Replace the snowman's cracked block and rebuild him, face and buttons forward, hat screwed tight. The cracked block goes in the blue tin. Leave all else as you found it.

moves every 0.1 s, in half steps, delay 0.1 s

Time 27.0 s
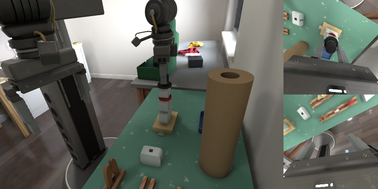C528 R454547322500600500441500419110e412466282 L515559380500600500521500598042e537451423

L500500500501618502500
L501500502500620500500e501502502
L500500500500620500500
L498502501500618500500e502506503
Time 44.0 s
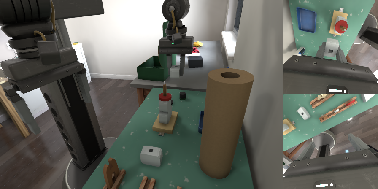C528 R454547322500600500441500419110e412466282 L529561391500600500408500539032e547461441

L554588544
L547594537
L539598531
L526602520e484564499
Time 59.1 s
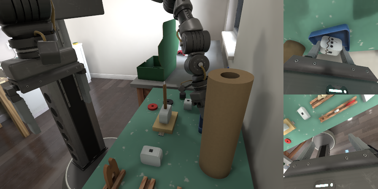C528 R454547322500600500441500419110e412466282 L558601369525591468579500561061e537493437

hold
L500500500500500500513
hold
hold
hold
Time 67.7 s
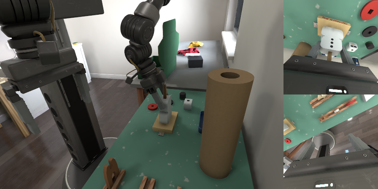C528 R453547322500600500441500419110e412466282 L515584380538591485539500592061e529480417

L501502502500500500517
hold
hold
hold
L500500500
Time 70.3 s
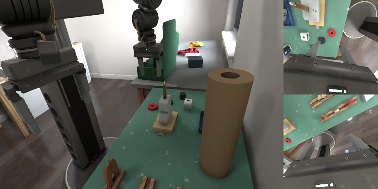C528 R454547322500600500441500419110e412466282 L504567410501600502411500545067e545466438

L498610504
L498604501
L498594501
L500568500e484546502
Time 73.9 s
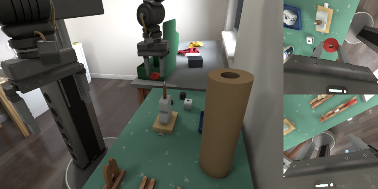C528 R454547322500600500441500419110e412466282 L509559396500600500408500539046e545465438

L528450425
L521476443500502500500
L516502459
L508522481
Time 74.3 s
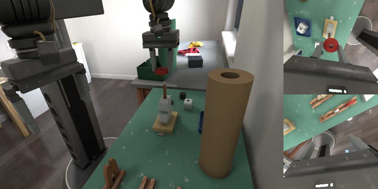C528 R454547322500600500441500419110e412466282 L514551382500600500408500540046e542457431

L504526492
L502518499
L500506500
hold
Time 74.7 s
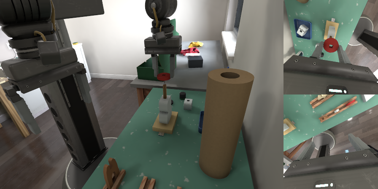C528 R454547322500600500441500419110e412466282 L515555380500600500408500540046e541460429

hold
L500512500e498502497
L501524502
L501534502
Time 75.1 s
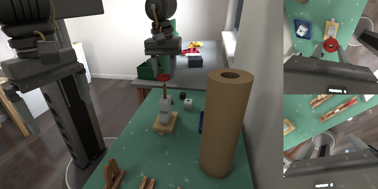C528 R454547322500600500441500419110e412466282 L515557381500600500408500540046e541461429

L501540502
L500546500
L500552500
L500556500
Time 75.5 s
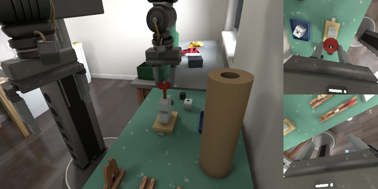C528 R454547322500600500441500419110e412466282 L515564381500600500408500540046e540466428

L500554500
L500544500
L499530498
L500514500
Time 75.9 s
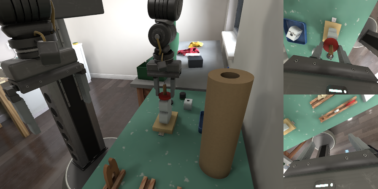C528 R454547322500600500441500419110e412466282 L515576381500600500408500540046e538474427

hold
hold
hold
L500504500500500500517
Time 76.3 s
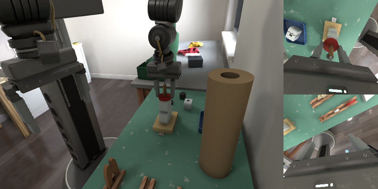C528 R453547322500600500441500419110e412466282 L515576381500600500408500540046e538475427

hold
hold
hold
L500500500
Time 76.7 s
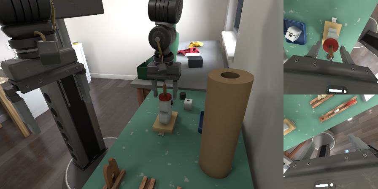C528 R454548322500600500441500419110e412466282 L515577381500600500408500540063e537475427

hold
L500492500
L500478500e504482499
L505464504e510468503
L515454513
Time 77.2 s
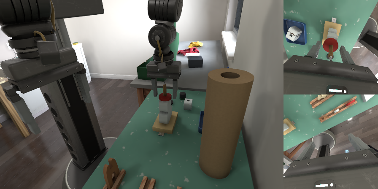C528 R454547322500600500441500419110e412466282 L515576381500600500408500540063e538474427

L533462530
L557486547500498500500
L575508561500498500490
L587522569500498500500
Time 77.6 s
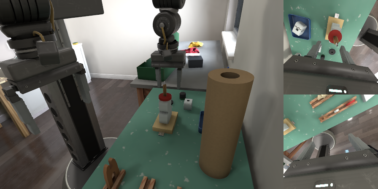C528 R453547322500600500441500419110e412466282 L521568386500600500408500540063e543468434

L586536568500498500500e527512570
L575556561e517524558
L557574547e505538536
L539588533
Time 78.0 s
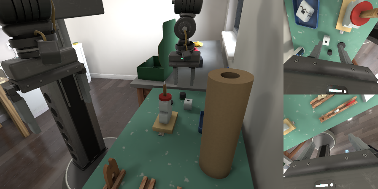C528 R454547322500600500441500419110e412466282 L538576399500600500408500539053e548471448

L522580516
L509560505
L503532500
hold
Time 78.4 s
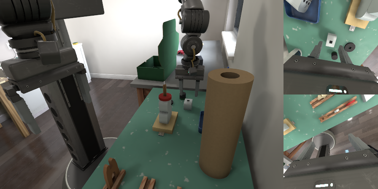C528 R454547322500600500441500419110e412466282 L544590404500600500408500539053e547481450

L498502501
hold
hold
L500510500
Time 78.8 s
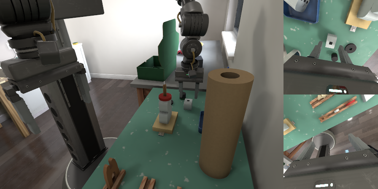C528 R454547322500600500441500419110e412466282 L544593404500600500408500539053e546482449

L499522498
L497542500
L500552500
L498548501
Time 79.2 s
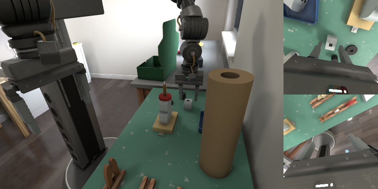C528 R454547322500600500441500419110e412466282 L544597404500600500408500538053e545486448

L500532500
L500514500
hold
hold
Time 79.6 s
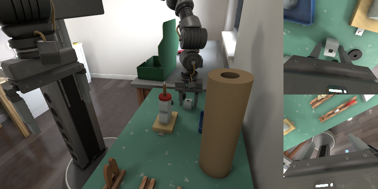C528 R454547322500600500441500419110e412466282 L544605404500600500408500539053e542491447

L500500500500498500460
L502500499500498500460
L500500500500500500460
L500498500500500500460
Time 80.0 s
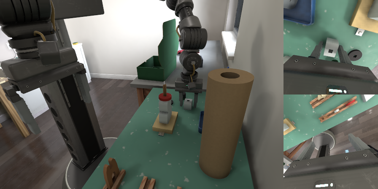C528 R454547322500600500441500419110e412466282 L544605404500600500407500538043e542491447

L500498500500500500464
L500500500
L500498500
L500486500e506484498
L500470500
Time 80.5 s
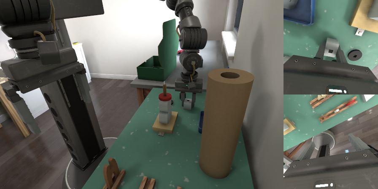C528 R454547322500600500441500419110e412466282 L544605404500600500407500538032e542491447

L500442500
L500416500
L497398500
L492390496e524422514
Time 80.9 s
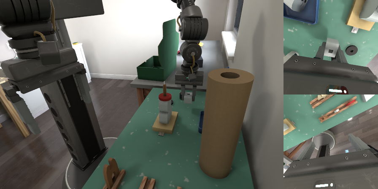C528 R454547322500600500441500419110e412466282 L544594403500600500407501538032e546483449

L482390486e516422498
L470396475
L453404463
L442414454
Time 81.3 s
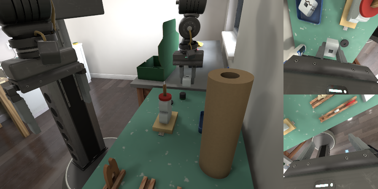C528 R454547322500600500441500419110e412466282 L541572401501600500407501538032e550468451

L431426444
L428438440
L425444439e472466431
L433452446e471466437
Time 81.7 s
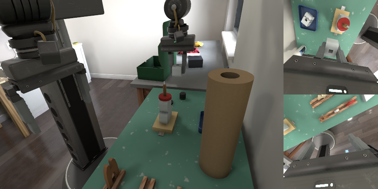C528 R454547322500600500441500419110e412466282 L527556390500600500407500538032e547459441

L446474456
L461500469
L478522484
L492528493
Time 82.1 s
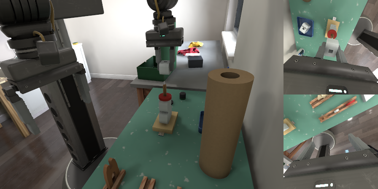C528 R453547322500600500441500419110e412466282 L516550381500600500408500538032e541455430

L500520500
hold
hold
hold
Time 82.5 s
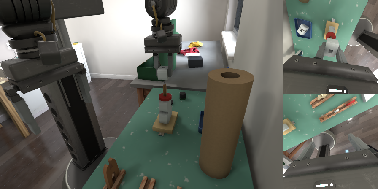C528 R454547322500600500441500419110e412466282 L515554380500600500407500538032e540458428

L500510500
L502522499500502500500
L500532500
L500534500
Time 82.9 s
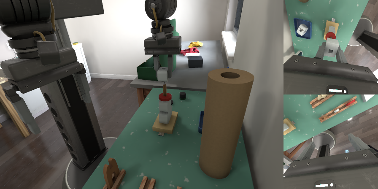C528 R454547322500600500441500419110e412466282 L515556380500600500408500538032e540460428

L500540500
L500542500
L499548498
L500546500
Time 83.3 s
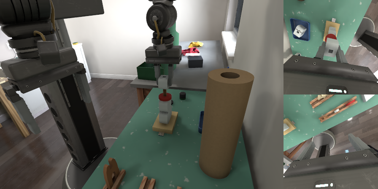C528 R454547322500600500441500419110e412466282 L515564380500600500408500539032e539466427

L500538500
L500524500
L499512498
hold
